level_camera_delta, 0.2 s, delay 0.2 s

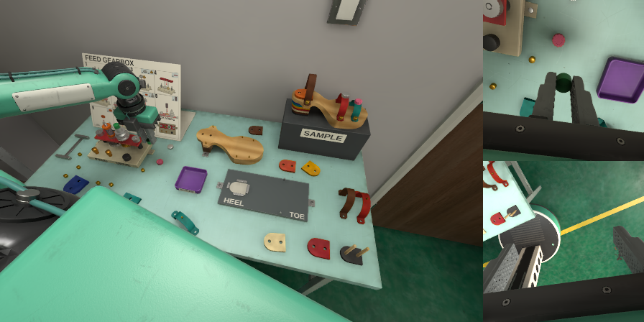R 569 138 130, 0 100 0, 89 0 -46, 110. L -298 515 490, 0 100 0, 98 0 -19, 17. Base. Head 27 52. Camera 660, 0 79 61, 100 0 0

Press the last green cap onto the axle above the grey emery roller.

R500500500 L411481545500500500483 B500500500 E500500
